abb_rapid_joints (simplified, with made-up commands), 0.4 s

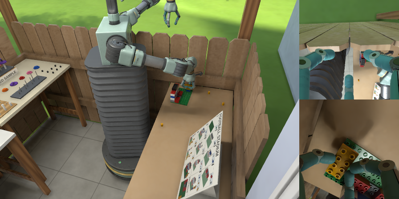R joints 72 3 -105 69 -123 72 -19, 514 59 49, 5 13 -99, -34 -93 -14, 22, tips 0 -34 134, 4 7 131, -12 8 131. L joints 110 54 -75 117 -122 146 21, 381 271 477, -1 0 -100, 99 17 -1, 60, tips 0 38 146, 33 -19 147, -33 -19 147. Torso joints 483. Base. Camera 247 -1236 1014, -3 77 -64, 100 -1 -5
T_ROB_R: MoveAbsJ [71.8,3.1,-104.9,69.2,-122.7,71.9,-19.1], v10, fine, tool0;
T_ROB_R: g_MoveTo 22.4;
T_ROB_R: Set_thumb [0.0,-34.4,134.5];
T_ROB_R: Set_index [4.2,7.5,131.3];
T_ROB_R: Set_middle [-12.5,7.6,130.5];
T_ROB_L: MoveAbsJ [110.1,54.2,-75.0,116.6,-122.2,145.7,20.7], v10, fine, tool0;
T_ROB_L: g_MoveTo 59.8;
T_ROB_L: Set_thumb [0.0,38.0,146.2];
T_ROB_L: Set_index [33.0,-18.8,146.6];
T_ROB_L: Set_middle [-32.6,-19.2,146.5];
Set_torso [482.8];
Set_base [0.0,0.0,0.0];

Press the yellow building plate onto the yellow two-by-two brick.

T_ROB_R: MoveAbsJ [71.6,3.0,-105.0,69.1,-122.7,71.9,-19.0], v10, fine, tool0;
T_ROB_R: g_MoveTo 59.5;
T_ROB_R: Set_thumb [0.0,-36.3,138.6];
T_ROB_R: Set_index [32.6,19.5,138.8];
T_ROB_R: Set_middle [-32.9,18.4,138.5];
T_ROB_L: g_MoveTo 59.9;
T_ROB_L: Set_thumb [0.0,37.4,146.3];
T_ROB_L: Set_index [32.6,-18.9,146.0];
T_ROB_L: Set_middle [-32.6,-19.2,146.4];
